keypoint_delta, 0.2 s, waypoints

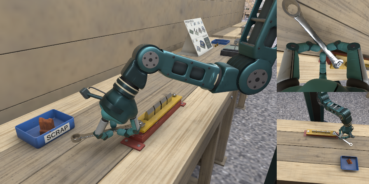R -66 344 499, -17 93 32, 69 -12 71, 18, tips 0 -17 135, 18 10 137, -13 7 134. Base. Camera 389, 0 40 92, 100 -1 0

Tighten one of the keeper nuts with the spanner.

R475500533538498528530502492t500501500i493496496m502499499 B500500500
